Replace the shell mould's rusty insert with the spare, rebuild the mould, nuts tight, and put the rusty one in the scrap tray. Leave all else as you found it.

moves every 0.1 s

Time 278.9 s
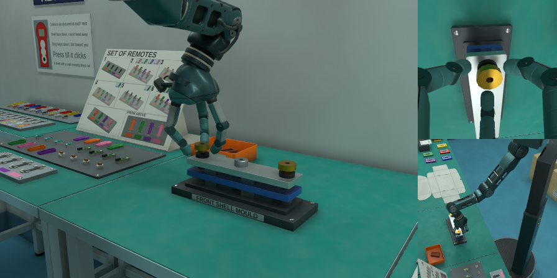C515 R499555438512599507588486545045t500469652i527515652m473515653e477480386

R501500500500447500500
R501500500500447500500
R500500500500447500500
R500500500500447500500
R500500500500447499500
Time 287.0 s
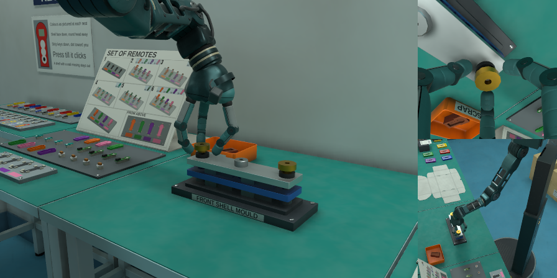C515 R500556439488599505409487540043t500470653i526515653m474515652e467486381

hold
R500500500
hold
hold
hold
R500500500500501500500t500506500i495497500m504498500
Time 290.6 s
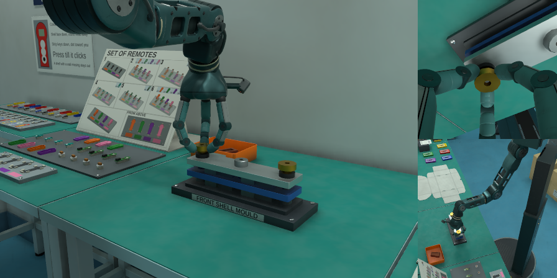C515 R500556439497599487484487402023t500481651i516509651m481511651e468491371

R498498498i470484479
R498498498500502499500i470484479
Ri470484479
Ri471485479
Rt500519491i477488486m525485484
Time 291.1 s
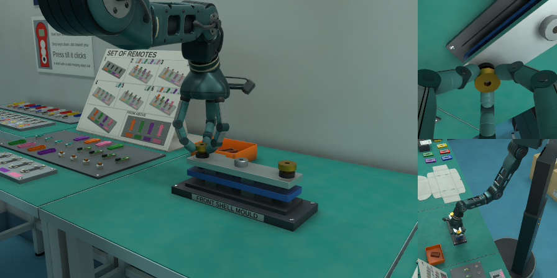C515 R500556439496599488473487405023t500481651i516509651m481511651e467491371

R498498498500499500500t500507497i492496496m509495496
R498498498500498500500t500499500i501500500m499500500
R498499498500497500500
R498499499500492500500t500499500i501500500m499501500
R498500499500475499500t500499499i501501499m498501499
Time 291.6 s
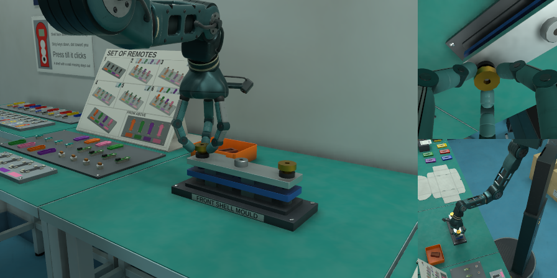C515 R500556439497599487483487402029t500476652i519511652m480512652e467491371

R498500499500457499500t500496499i505503500m495503500
R499500499500448500500t500495499i507504500
R500500500501447500500t500494500m497502501
R500500500501447500500t500497501i503502501
R500500500500447500500m499501501
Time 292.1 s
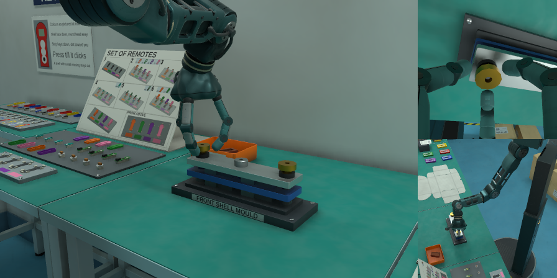C515 R499556438509599491569487429042t500470652i526515652m475515652e471488374

R501499500500447500500
R500499500500447500500
R500500499500447500500
R500500499500447500500
R500499499500447500500
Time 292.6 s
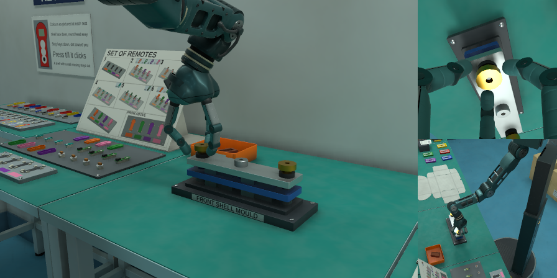C515 R499556438513599503598487518043t500470652i526515652m474515653e477481383

R500499500500447500500
R500500500500447500500
R501500500500448500500
R500499500500448500500
R500500500500447500500
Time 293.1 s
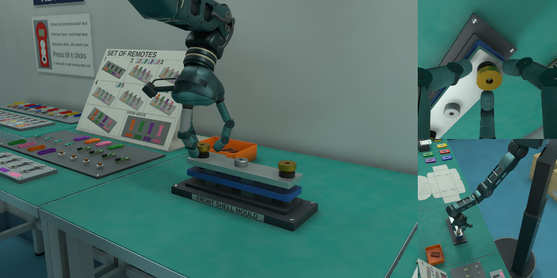C515 R499556438505599512540487591043t500470652i526515652m474515653e476476390

R501500500500447499500
R501500500500447499500
R500500500500447500500
R500500500500447500500
R500500500500447499500
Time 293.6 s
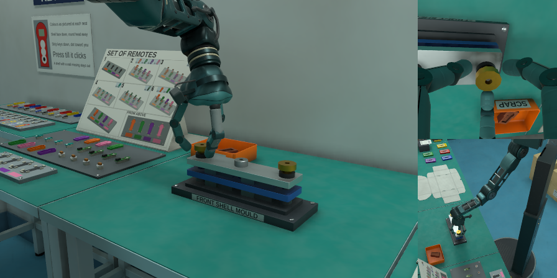C515 R500556439492599511447486583043t500470652i526515652m474515653e471480388

R500500500500447499500
R500500500500447500500
R500500500500451500500
R500500500500469499500
hold
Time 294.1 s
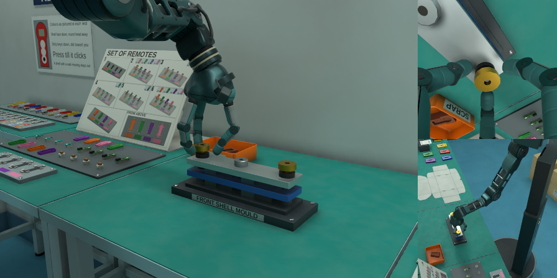C515 R500556438487599503404487524043t500470652i526515652m474515653e466486380

hold
hold
hold
R500500499500501501500t500502500i498499500m503499500
R500500499500502501500t500504500i496498500m504497500
R500500500500503500500t500504500i496498500
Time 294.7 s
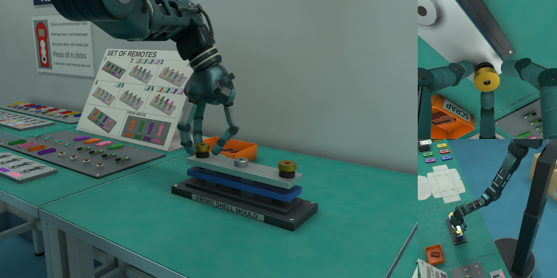C515 R500556438487599503404486525037t500473652i523514652m477513653e466487380

R500500500500503500500t500504500i496498500m505497500
R500499500500504500500t500504500i496498500m505497500
R500499500500508500500t500504500i496498500
R499500500500525500500t500503499i494497498m506496497
R499500499500542500500t500513494i482490490m519489489
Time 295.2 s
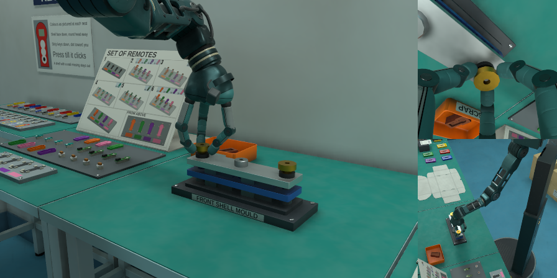C515 R499556439488599507415486550027t500477652i518511652m481511653e467485382

R500500499500551500500t500519490i477487485m525486484
R500500499499552500500
R500499499499552501500t500523488i473484481m530483479
R500499498500553501500t500528483i467481474m536479471
R500499498500553500500t500530480i465479470m538478467
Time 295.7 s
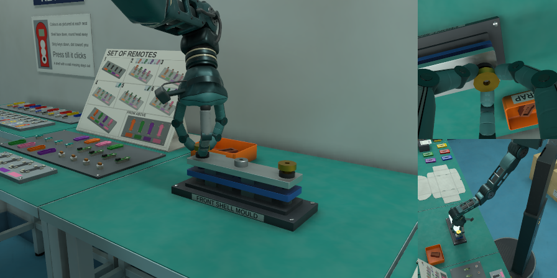C515 R499556439499599514492486599024t500480651i517510651m482510652e472478390

R500499498500553500500t500530481m538478468
R500499498500553501500t500530481i464479469m539477466
R500498498500553501500t500532479i462478466m541476463
R500498498500553501500i462478465m541476462
R500499498500553501500
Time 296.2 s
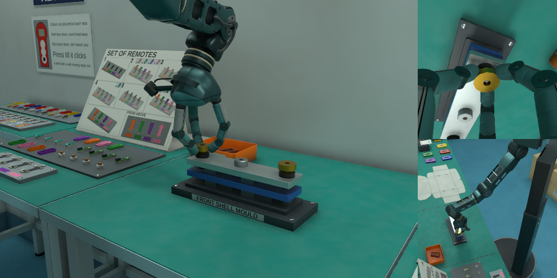C515 R499556439510599508577487562023t500480650i517510651m482510651e477477390

R500498498500553501500i462478466m541476463
R500498498501553500500
R500499498501553500500
R499498498501553500500
R499498498500553500500
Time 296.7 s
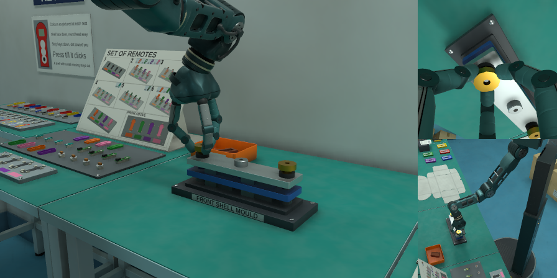C515 R500556439513599497597487481023t500480650i517510651m482510651e476483382

R499499498500553500500
R499499498501554500500
R499498498501554500500
R499498499501553499500t500533478i461478465m540476463
R499499499500553499500
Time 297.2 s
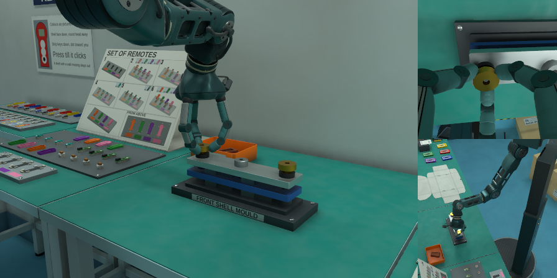C515 R500556439503599487529487405023t500479651i516509650m483510651e471489373

R499498499500553499500t500535477i461478464m540476462
R499498500501549499500
R499498500501531499500t500535476i461477463m540476461
hold
hold
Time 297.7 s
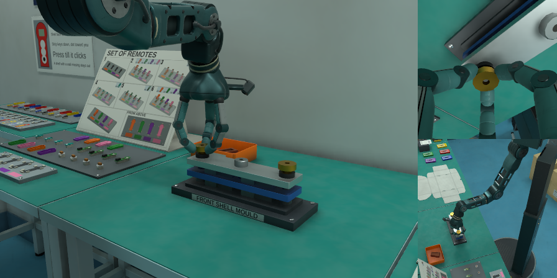C515 R500556439496599488473487404023t500479650i516509650m483510651e467491370

R499498501500500499500t500536476m541475461
Ri461477462m541475460
hold
Rt500528483i468481474m533479473
R499498501500499500500t500510495i488493493m513492493
R499498500500498500500t500499500i500500501m500500501
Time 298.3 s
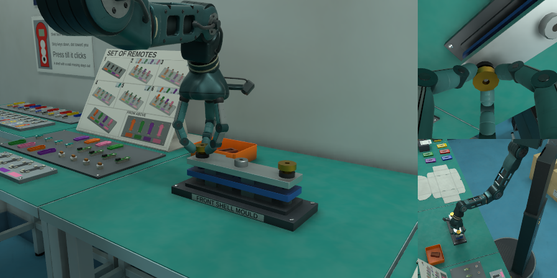C515 R500556439496599488474487404025t500478651i517510651m483510651e467491370

R499498501500496500500t500499500i501500500m499501500
R499499501500492499500t500499500i501501500m499501500
R499500500500475499500t500499499i501500499m498501499
R499500500500457499500t500496500i504502500m495503500
R500500500501449500500t500494500i506503500m494504500
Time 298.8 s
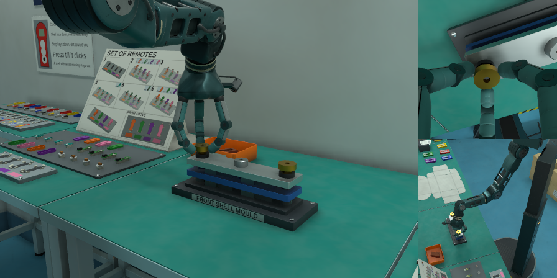C515 R499556438503599487518487403034t500473651i521512651m479512652e468490371

R500500500501447500500t500494502i507504501
R500499500501447500500t500498502i504502501m497502501
R500499500500447500500t500501501
R500499500500447500500
R500500500500447500500
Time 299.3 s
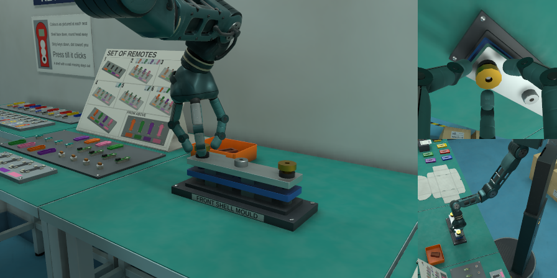C515 R499556438512599495591487461043t500470653i526515652m475515653e474486378

R500500500500447500500
R501500500500447500500
R501500499500447500500
R500499499500448500500
R500499500500447500500
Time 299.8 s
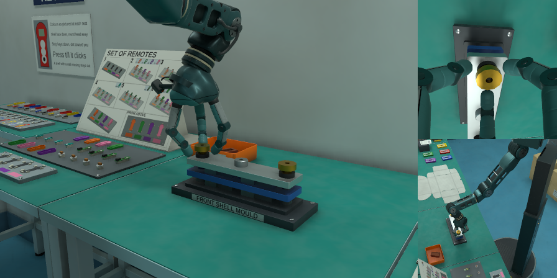C515 R499556438511599508583487554043t500470652i526515652m475515653e477479387

R500500500500447500500
R500500500500447500500
R500500500500448499500
R500499500500448499500
R500500500500447500500
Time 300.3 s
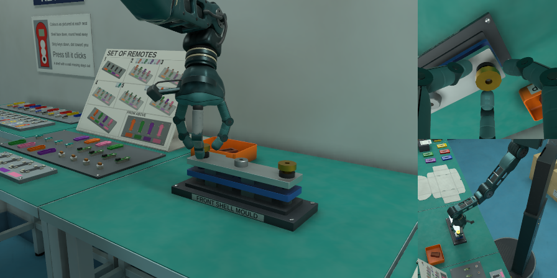C515 R499556439500599514502486599043t500470652i526515652m475515653e474477391

R501500500500447500500
R501500500500447499500
R500500500500447499500
R499500500500447500500
R500500500500448500500
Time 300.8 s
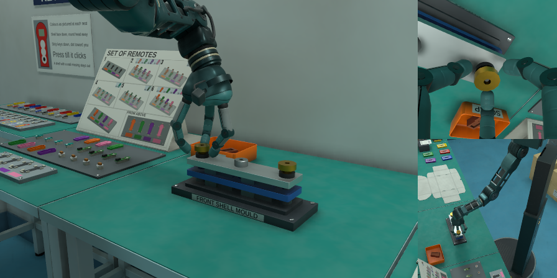C515 R499556439488599508419486557043t500470652i526515652m475515653e468483385

R501500500500451499500
R500500500500469499500
R500500499500489500500
hold
R500500500501500500500
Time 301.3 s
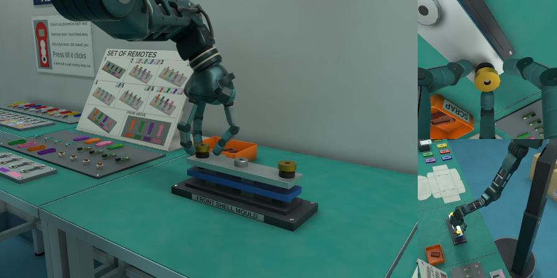C515 R500556438487599503404487523043t500470652i526515652m475515653e466487380

hold
hold
R499500500500501500500t500503500i498499500m503498500
R499500500500503500500t500505500i496498500m505497500
R500500500500503500500t500505500i496498500
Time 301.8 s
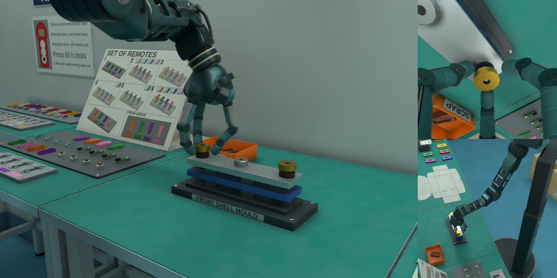C515 R499556439487599504404487525036t500474652i524514652m478513653e466487380

R500500500500503500500t500505500i496497500m505497500
R500500500500504500500t500504500i496497500
R500500499500508500500t500501500i498499500m501499500
R500500499499524501500t500511495i486492493m515491492
R499500499499542501500t500516492i481489489m522487487
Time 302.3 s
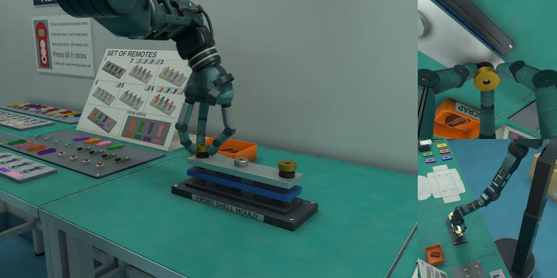C515 R499556439488599507414486550026t500478652i517510651m481511652e467485382

R500500499500551500500t500514493i485491491m519489489
R500500499500553500500t500516493i484491491m521488488
R500499498500553500500t500519491i480489488m525486485
R500499498499553501500t500523488i476486484m529483480
R500499498499552501500t500525485i472484480m532481476
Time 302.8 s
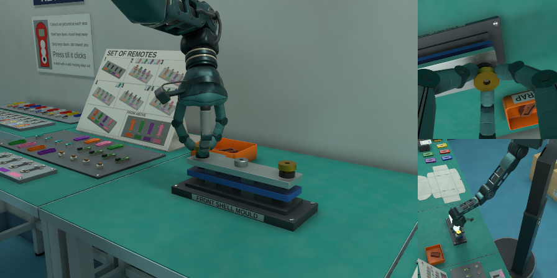C515 R499556439499599513493487599024t500479651i517510650m482511652e472478390

R500499498500552501500t500528484i470483477m535480473
R500499498500553501500t500528483i469482476m535479472
R499499498500553501500t500529483i468482475m536479471
R499499498500553500500
R499499498500553500500
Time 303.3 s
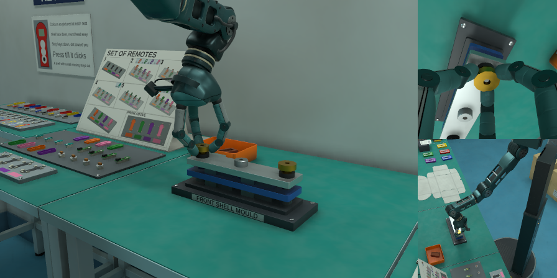C515 R499556439511599508577487562024t500480651i517510650m482510652e477476390

R499499498501553501500
R499499498501553501500
R499499498501553500500
R499499498500553500500t500528483i469482476m535479472
R499499499500553500500
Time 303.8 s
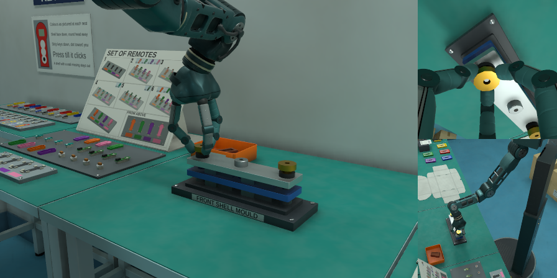C515 R500556439512599495595487471023t500479651i517510650m482510651e476483382

R499499499501553500500
R499499499501553499500
R499499499501553499500
R499499499501553499500t500529482i468482475
R499499499500553500500
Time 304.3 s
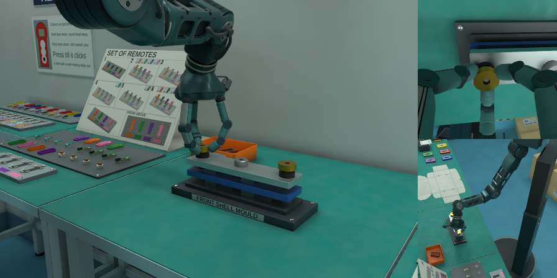C515 R500556439503599487530487405023t500479651i516509650m483510651e470489373

R499499499500553500500t500530482m535479471
R499499499500550499500t500531481i468481474m536478470
R499499500501532499500
Ri467481474m537478469
Ri467480473
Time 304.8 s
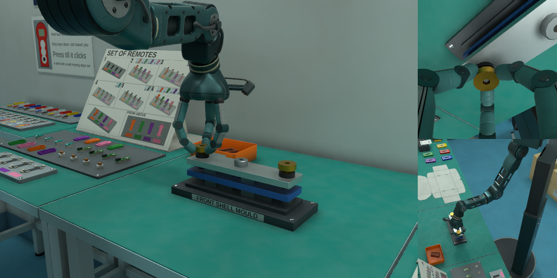C515 R500557439495599488473487404023t500479651i516509650m483510651e467491370

R499499500500500499500m536478469
Rm536478469
hold
Rt500524487i474484482m529482479
R499499500500499499500t500509496i490494495m511493494
R499499500500498499500t500499500i500500501m499500500
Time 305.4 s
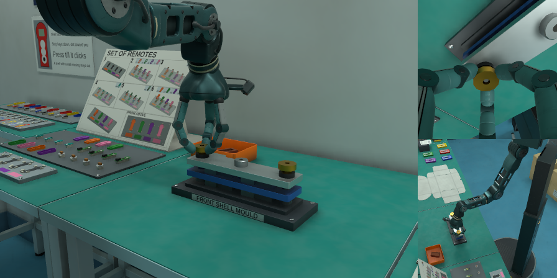C515 R500556439496599488474487404025t500478651i517510651m482510652e467491370

R499499500500496500500t500499500i501500500
R499499500500492500500t500499500i501501500m499501500
R499500500500475499500t500499500i501501499m498501500
R499500500500456499500t500496500i504502500m494503500
R499499500500447500500t500494500i506503500
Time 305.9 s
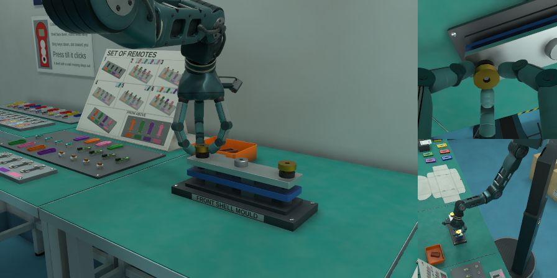C515 R499556438502599487519487403035t500473652i521512651m478513652e468490371

R500499500501446500500t500494500i507504501m495503500
R501500501501446500500t500498500i504502501
R500500500500446500500
R500499500500445500500
R500500500500446500500
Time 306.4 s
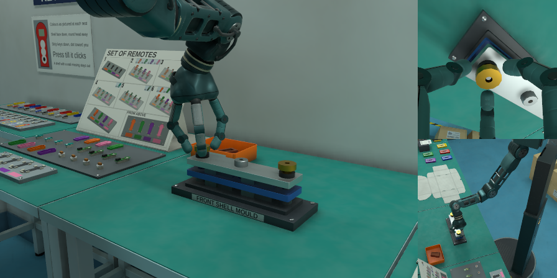C515 R499556438512599494588487455043t500470652i526515652m474515652e474485378

R500500500500446500500
R501500499500446500500
R501499499500446500500
R500499500500446500500
R500500500500446500500
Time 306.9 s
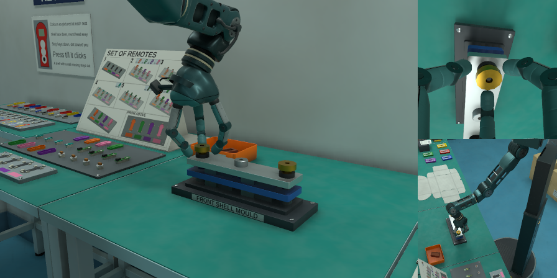C515 R499556438511599508580487558043t500470652i526515652m474515652e477478388

R500500500500446500500
R500500500500446500500
R500499500500446500500
R500500500500446500500
R500500500500446499500
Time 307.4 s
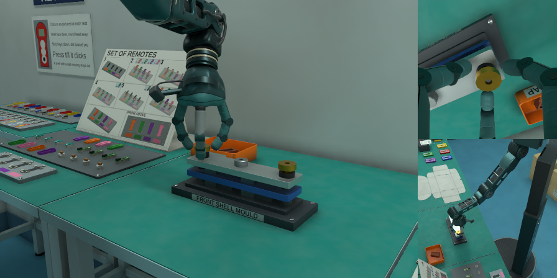C515 R499556438498599514494486599043t500470652i526515652m474515652e474477391

R501500500500446499500
R501500500500446499500
R500500500500446500500
R500500500500446500500
R500500500501446500500
